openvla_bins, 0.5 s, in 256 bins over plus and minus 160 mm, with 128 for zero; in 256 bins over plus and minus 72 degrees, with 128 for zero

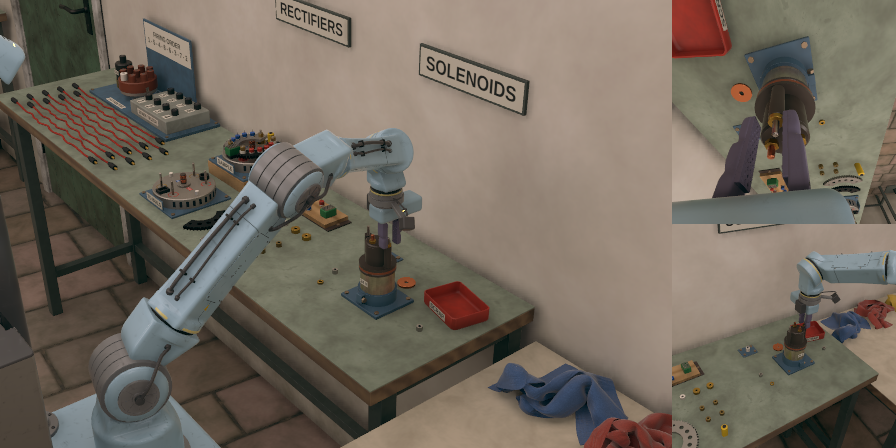R 99 34 1852, 1 88 48, -81 29 -51, 22. Camera 1080, -1 -88 -48

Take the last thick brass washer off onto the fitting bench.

128 128 128 128 128 128 27
